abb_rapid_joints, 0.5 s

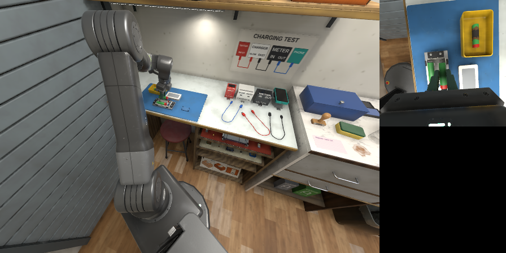R joints 41 44 70 15 61 -76, 491 -395 67, 22 11 -97, 46 -89 0, 17. Torso joints 428. Base. Camera -115 -54 602, 44 -43 -79, -70 -72 0
MoveAbsJ [41.4,43.8,70.4,15.3,61.3,-75.7], vmax, fine, tool0;
g_MoveTo 16.7;
Set_torso [427.7];
Set_base [0.0,0.0,0.0];

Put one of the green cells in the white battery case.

MoveAbsJ [41.4,44.2,70.7,15.4,60.6,-76.0], vmax, fine, tool0;
g_MoveTo 0.0;
